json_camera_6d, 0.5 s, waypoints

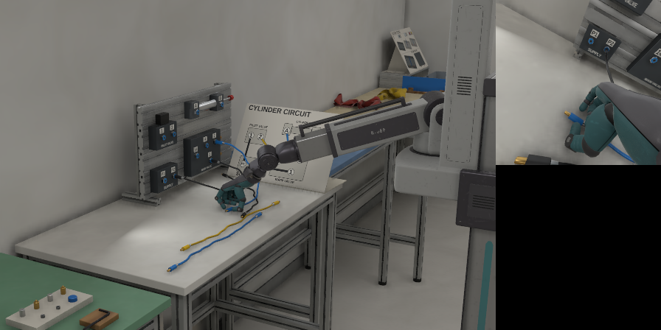R -63 157 2462, -13 99 8, -85 -16 51, 10, tips 17 27 104, 18 68 105, 6 36 87, -9 31 78, -18 32 70. Base. Camera 809, 0 -96 -27
{"arm": {"position": [-0.063, 0.157, 2.462], "rotation": [-0.518, 0.001, -0.856, -0.845, -0.156, 0.511], "gripper": 0.010, "thumb": [0.017, 0.027, 0.104], "index": [0.018, 0.068, 0.105], "middle": [0.006, 0.036, 0.087], "ring": [-0.009, 0.031, 0.078], "little": [-0.018, 0.032, 0.070]}, "base": [0.000, 0.000, 0.000]}

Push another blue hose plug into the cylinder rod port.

{"arm": {"position": [-0.063, 0.159, 2.462], "rotation": [-0.509, 0.004, -0.860, -0.851, -0.152, 0.503], "gripper": 0.003, "thumb": [0.017, 0.032, 0.104], "index": [0.018, 0.062, 0.104], "middle": [0.006, 0.037, 0.086], "ring": [-0.009, 0.031, 0.078], "little": [-0.018, 0.033, 0.071]}, "base": [0.000, 0.000, 0.000]}
